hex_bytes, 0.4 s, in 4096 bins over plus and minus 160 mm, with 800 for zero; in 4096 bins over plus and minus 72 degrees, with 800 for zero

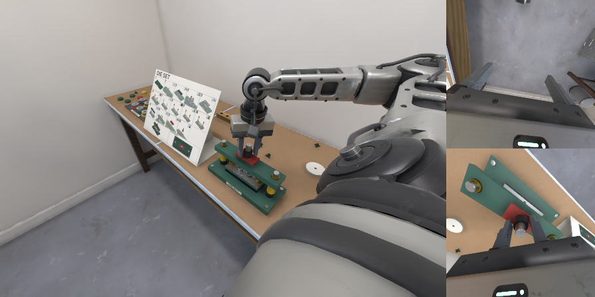R 78 343 392, 0 100 1, -99 0 -10, 37. L -424 126 66, 0 100 0, -70 0 -72, 110. Base. Head -46 40. Camera 1269, 0 64 76, 100 0 0

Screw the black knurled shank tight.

7FF8008007FF80D8BEFFF800800800800800800000800800800800800
